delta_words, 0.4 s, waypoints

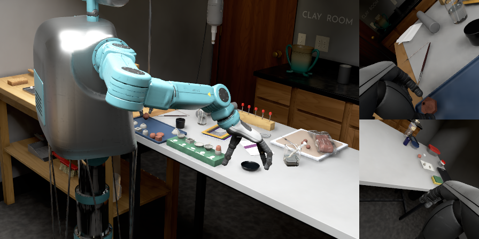R 216 607 1282, 0 100 1, 100 0 -2, 96, tips 15 -12 123, 21 106 124, 4 106 125. L -125 788 2176, -1 100 0, -67 0 -74, 22, tips 15 -21 124, 15 -73 125, 7 -44 74. Base. Camera 829, 1 35 94, 100 -4 0

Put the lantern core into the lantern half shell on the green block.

R up 1 near 1 L down 10 tipaway 0 close 1t500499500i500500500m500500500 B500500500
